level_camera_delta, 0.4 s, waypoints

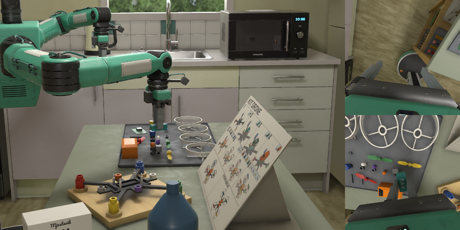R -50 435 1621, 0 100 0, 40 0 -92, 22. L -318 317 2282, 0 100 0, 25 0 -97, 110. Base. Camera 1341, 0 24 97, 100 1 0

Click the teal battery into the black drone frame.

R470497358500490500490 L500500500 B500500500
